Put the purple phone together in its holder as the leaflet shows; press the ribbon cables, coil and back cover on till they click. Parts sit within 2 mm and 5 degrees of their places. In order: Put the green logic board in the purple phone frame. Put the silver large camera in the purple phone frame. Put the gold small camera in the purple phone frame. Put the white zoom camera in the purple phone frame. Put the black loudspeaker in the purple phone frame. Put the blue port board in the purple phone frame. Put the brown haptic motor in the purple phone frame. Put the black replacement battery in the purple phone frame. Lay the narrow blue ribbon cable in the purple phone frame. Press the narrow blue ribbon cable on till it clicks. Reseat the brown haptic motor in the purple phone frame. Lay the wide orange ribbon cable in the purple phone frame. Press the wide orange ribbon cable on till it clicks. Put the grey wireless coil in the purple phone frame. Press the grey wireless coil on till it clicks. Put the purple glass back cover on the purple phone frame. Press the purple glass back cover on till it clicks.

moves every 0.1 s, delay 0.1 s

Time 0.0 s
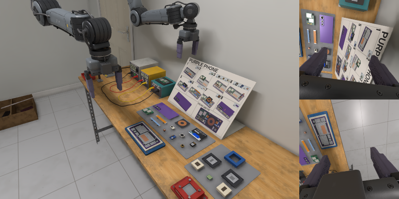C531 R459578396500600500416500445094e392516457 L547572488500600500584500555094e481530547

hold
B503498500
B510492500
B519484500
B528476500
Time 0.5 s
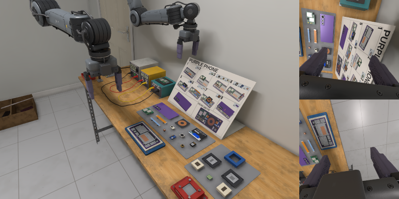C531 R459578393500600500416500445094e392516454 L547572485500600500584500555094e481530544

B536469500
B542465500
B546462500
B547460500
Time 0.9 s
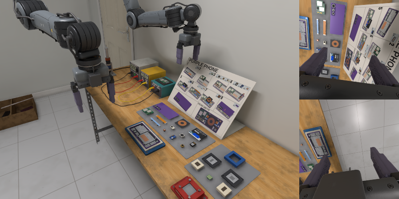C531 R456578371500600500416500445094e390516435 L544572463500600500584500555094e478530525

B547460501
B545462501
B540466500
B534471500
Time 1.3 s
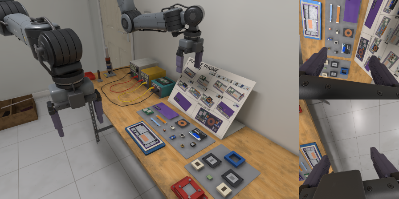C531 R453578344500600500416500445094e386516408 L541572436500600500584500555094e475530498

B527477500
B519484500
B509493500
hold
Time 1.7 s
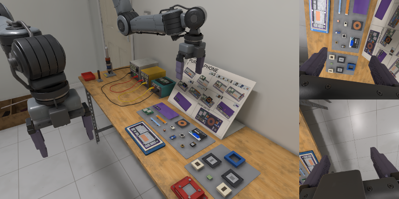C531 R451578329500600500416500445094e384516391 L539572421500600500584500555094e473530481

hold
hold
hold
hold
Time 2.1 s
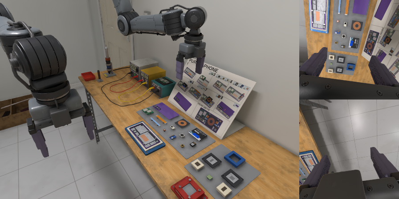C531 R451578330500600500416500445094e385516391 L539572422500600500584500555094e473530481

hold
L499504501500500500481
L497509503500499500500
L493516507500496500500
L491522509500492500500
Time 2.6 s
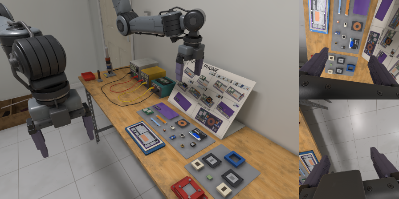C531 R451578330500600500416500445094e384516391 L538575423500600500583500556083e472531481

L489526511500487500500
L487527513500484500500
L484526516500483500500
L482523517500483500500
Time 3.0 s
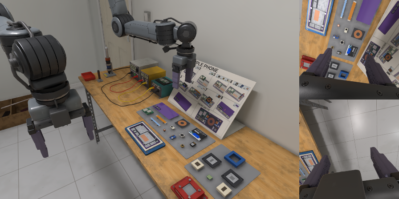C531 R451578330500600500416500445094e384516391 L533586428500600500569500572075e466533484

L481517518500483500500
L480511519500483500500
L479506521500483500500
L478502522500483500500
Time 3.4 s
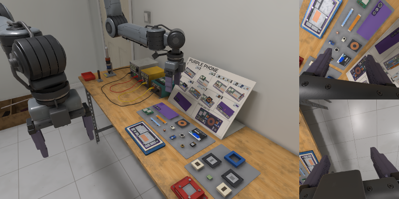C531 R451578330500600500416500445094e384516391 L524593436500600500548500588075e456535489

L478500522500483500500
L478500522500483500500
L478500521501483500500
L478500521501483500500
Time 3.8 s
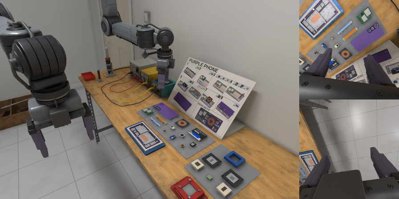C531 R451578330500600500416500445094e384516391 L513593446500600499523500597075e448535499

L479500521500483500500
L480501520500483501500
L481501519500483501500
L482500517500483500500
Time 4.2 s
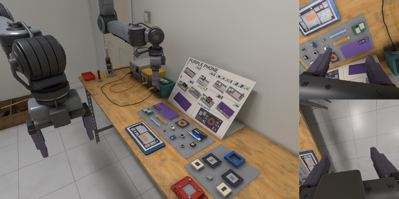C531 R451578330500600500416500445094e385516391 L504593455500600500497500600075e441534508

L483500516500483500500
L486500514500483500500
L489500512500483500500
L491500509500483500500
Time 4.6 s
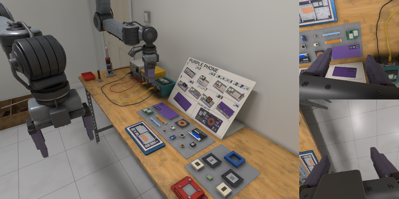C531 R451578330500600500416500445094e384516391 L497593461500600500470501595075e434532514

L494500506500483500500
L496501504501484500500
L498500502501487500500
L500500501500490500500
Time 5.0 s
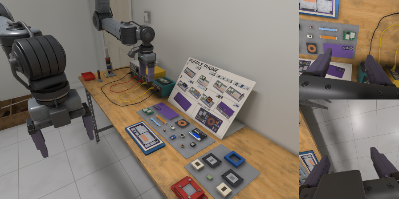C531 R451578330500600500416500445094e384516391 L494593464500600500447500585075e433531516

hold
L499500500500498501500
L500500500
hold
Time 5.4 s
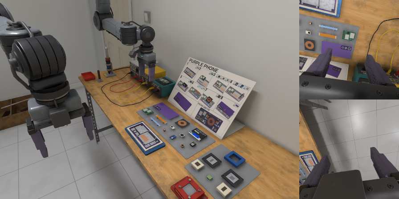C531 R451578330500600500416500445094e384516391 L494593464500600500441500581075e434531516

hold
R500503500 L500503500e496502500
R500508500e500508500 L500508501e496507500
R500513500e500514500 L499513501e499514500
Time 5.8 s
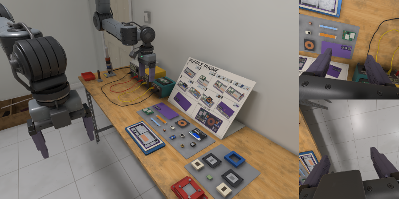C531 R451579330500600500416500445094e384516391 L494594464500600500441500581075e433532516

R500518500e500518500 L500518500e499518499
R500522500e500520500 L501523500e495520495
R500525500e500520500 L500525500e492521491
R500523500e500519500 L500522500e496520495
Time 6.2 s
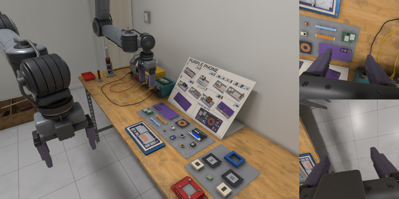C531 R451588330500600500416500445094e384524391 L494604464500600500441500581075e432539514

R500520500e500519500 L500519499e499519499
R500518500e500519500 L500518500e501519501
R500518500e500519500 L500519500e500519500
R500518500e500520500 L500519500e501520501
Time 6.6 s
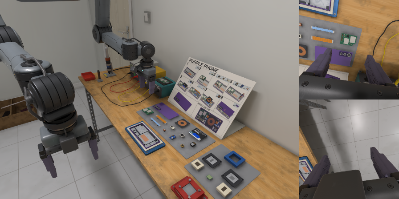C531 R451597330500600500416500445094e385532391 L494613464500600500441500581075e431548513

R500519500e500520500 L500519500e501520501
R500519500e500520500 L500518500e501520502
R500520500e500520500 L500519500e500520500
R500520500e500520500 L500521500e499520499
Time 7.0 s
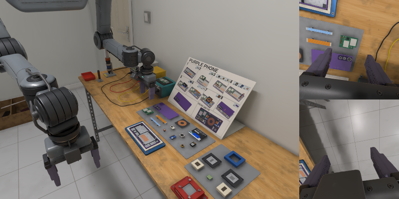C531 R451606330500600500416500445094e385541391 L494621464500600500441500581075e431556513

R500520500e500520500 L500520500e500520499
R500519500e500520500 L500519500e500520500
R500520500e500520500 L500520500e499520499
R500520500e500520500 L500520500e500520500
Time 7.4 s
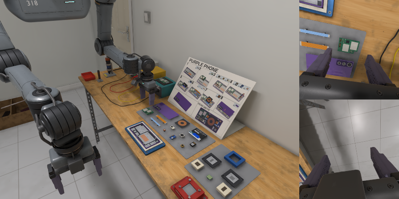C531 R451615330500600500416500445094e385550391 L494630464500600500441500581075e431565513

R500519500e500520500 L500519499e501520501
R500519500e500520500 L500519500e501520501
R500518500e500520500 L500518500e503520503
R500514500e500521500 L500514500e509519510
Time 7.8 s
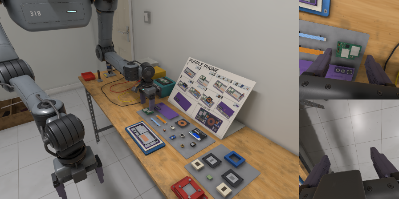C531 R451624330500600500416500445094e385559391 L494639464500600500441500581075e431574513

R500508500e500515500 L500508500e508513510
L501503501e503505503
Le499500498
hold
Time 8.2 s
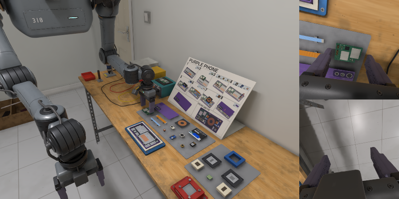C531 R451626330500600500416500445094e384565391 L494642464500600500441500581075e434580517

hold
hold
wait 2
R500501500
hold
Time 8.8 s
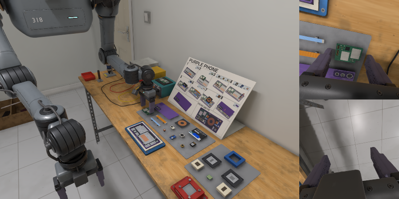C531 R451627330500600500416500445094e384565391 L494642464500600500441500581075e433580516

hold
hold
L501505499500501500500
L502509499500502500500
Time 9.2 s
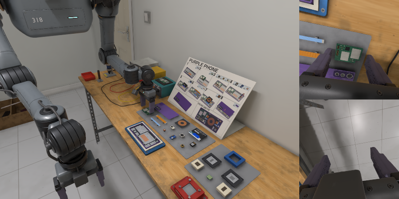C531 R451627330500600500416500445094e384565391 L494642464500600500441500581075e433580516

L500509499
L500507500
hold
L500501500
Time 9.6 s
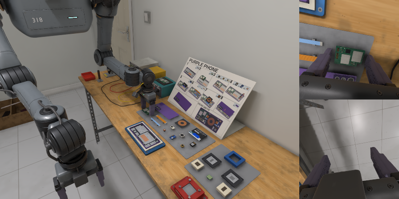C531 R451627330500600500416500445094e384565391 L494646463499600500443500582075e429580510

hold
L500500500500500500483
hold
hold
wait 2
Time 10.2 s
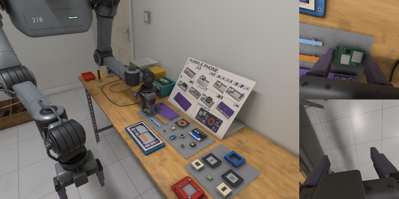C531 R451627330500600500416500445094e384565391 L494646463500600500443500582062e428580509

hold
L500500500500500500496
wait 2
L500496499
L499491496
L498486488
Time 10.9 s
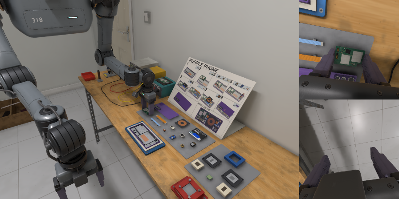C531 R451627330500600500416500445094e384565391 L494645463500600500443500582061e429580510

L496484478
L494486468500501500500e537501509
L492490461e533502496
L490495458e529504484
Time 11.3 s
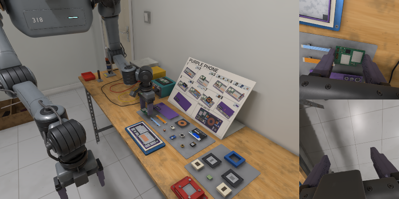C531 R451627330500600500416500445094e384565391 L493639452500600501443499582061e445580519

L491498457e522505475
L491501458e514506470
L491505460499501500500e506505467
L492508466e497505469
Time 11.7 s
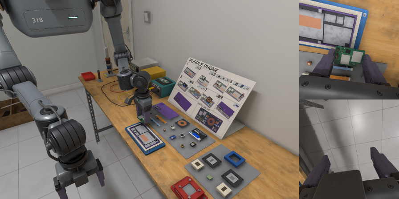C531 R451627330500600500416500445094e384565391 L489638433500600501443500582061e456582510

L494509474e491503475
L497509486
L499508494
hold
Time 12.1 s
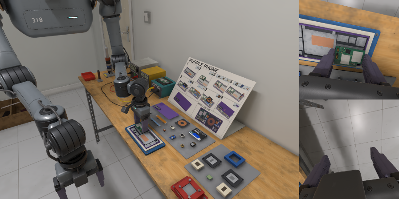C531 R451627330500600500416500445094e384565391 L487642424500600500444500583061e454584498

hold
hold
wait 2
L500501500
L501502501
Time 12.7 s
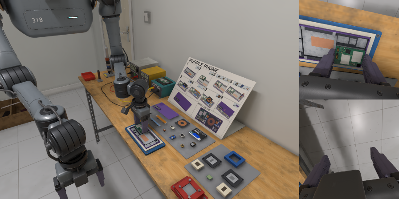C531 R451627330500600500416500445094e384565391 L487643423500600500444500583061e452584497

hold
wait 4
L500500500500500500510
L500500500500500500506
hold
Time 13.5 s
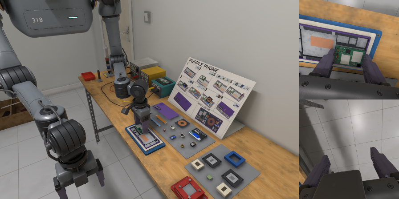C531 R451627330500600500416500445094e384565391 L488644424500600500444500583061e452584497

hold
hold
hold
hold
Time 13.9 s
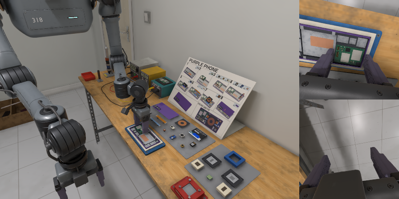C531 R451627330500600500416500445094e384565391 L488644424500600500444500583067e452584497

hold
L503495499
L507490498500500500465
L518488495
L530488492
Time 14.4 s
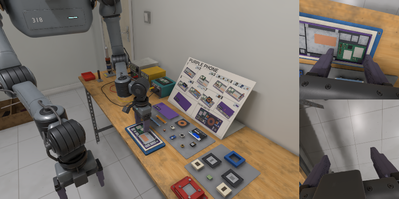C531 R451627330500600500416500445094e384565391 L490641423500600500444500583067e455584498

L540490489
L546493488
L547497488
L548500488
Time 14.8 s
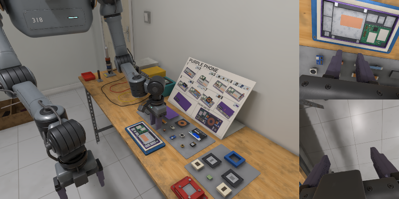C531 R451627330500600500416500445094e384565391 L508637419500600500444500583032e461583489

L548502487500499500500
L547504487
L540507490
L531509493
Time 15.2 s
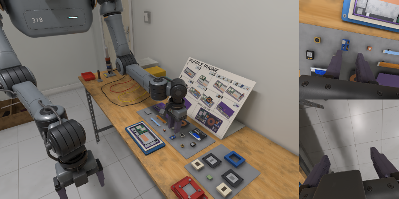C531 R451627330500600500416500445094e384565391 L529639414499600500443500582032e467579473

L519509496
L509508497
hold
L501501500
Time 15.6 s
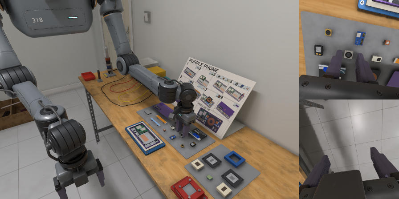C531 R451627330500600500416500445094e384565391 L537642413499600500443500582032e470575465

hold
hold
hold
hold
L500503500
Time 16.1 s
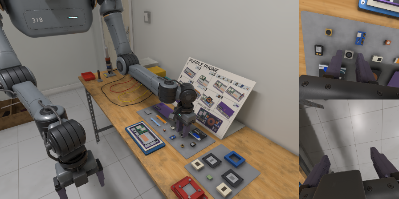C531 R451627330500600500416500445094e384565391 L537642413500600500443500582032e470575465

L500507499
L500507499
L499506499
L500504500
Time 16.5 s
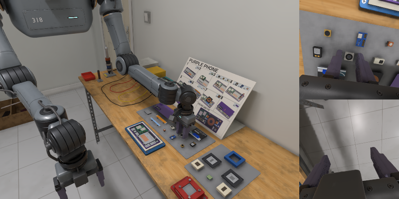C531 R451627330500600500416500445094e384565391 L537645412500600500443500582032e470575464

hold
hold
L500500500500500500484
hold
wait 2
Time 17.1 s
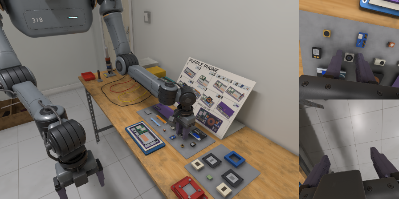C531 R451627330500600500416500445094e384565391 L537646413500600500443500582032e469575463

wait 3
L500500500500500500496
hold
hold
L498495500
L494490501
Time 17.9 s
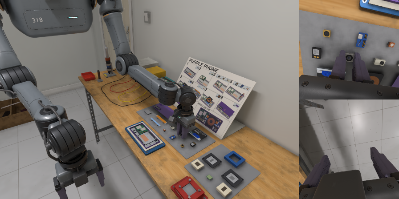C531 R451627330500600500416500445094e384565391 L537646413500600500443500582019e469575463

L484487504
L472486507
L461488509
L454492510
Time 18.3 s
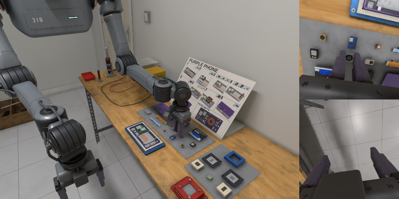C531 R451627330500600500416500445094e385565391 L530640414500600500443500582019e467578470

L450495510
L450498511
L451500511
L451502511
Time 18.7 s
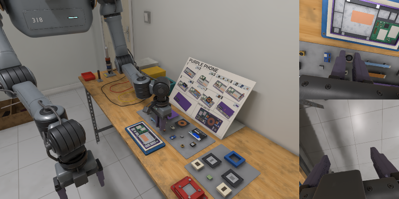C531 R451627330500600500416500445094e384565391 L508637418500600500443500582019e462582486

L451504510500501500500
L453506510
L460508509
L470510506
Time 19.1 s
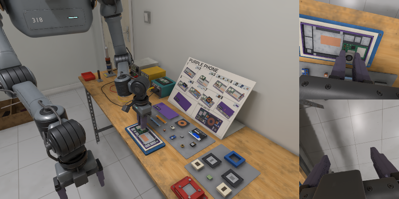C531 R451627330500600500416500445094e385565391 L487639421501600500444501583019e459583498

L482509503
L491507502
L498504501
hold
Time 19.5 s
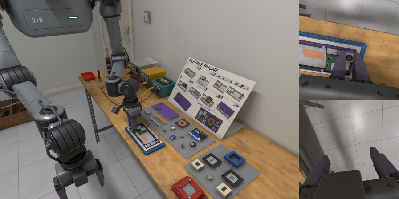C531 R451627330500600500416500445094e384565391 L477643423500600500444500583019e453583501

hold
hold
hold
L500501499
L500502499
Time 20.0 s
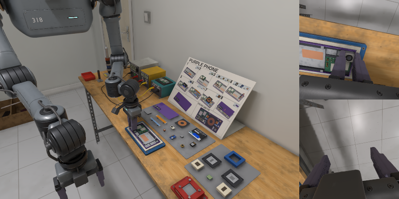C531 R451627330500600500416500445094e384565391 L477643423500600500444500583019e453584500

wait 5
L500500500500500500510
L500500500500500500506
hold
hold
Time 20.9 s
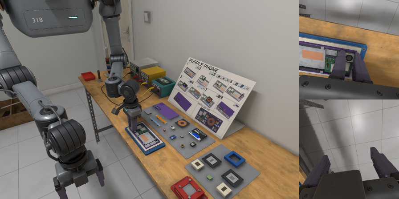C531 R451627330500600500416500445094e384565391 L477643423500600500444500583019e452584500

hold
hold
hold
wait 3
L503495499
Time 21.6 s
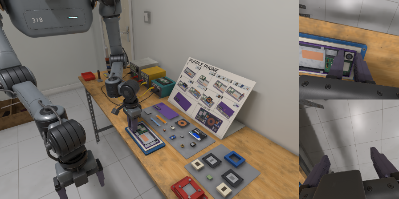C531 R451627330500600500416500445094e384565391 L477643423500600500444500583025e452584500

L508490496
L519488491
L529488485
L538491480
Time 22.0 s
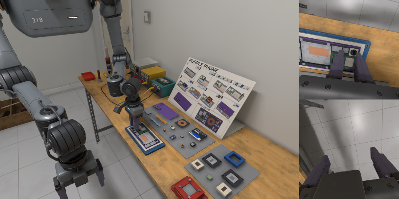C531 R451627330500600500416500445094e384565391 L482640421501600500444501583025e457583499

L543494478
L545496477
L546498477
L546500477500499500500
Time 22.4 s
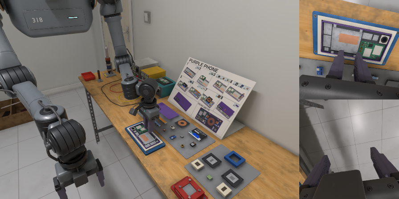C531 R451627330500600500416500445094e384565391 L500637412500600500444500583025e461582485

L546501477
L546503477
L545505478
L539506481
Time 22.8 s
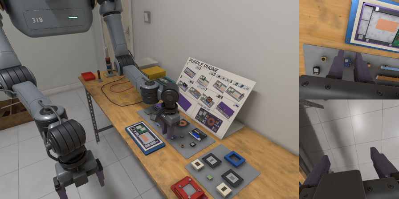C531 R451627330500600500416500445094e384565391 L521638403499600500443500582025e466577466

L530507485
L519508491
L510508495
hold
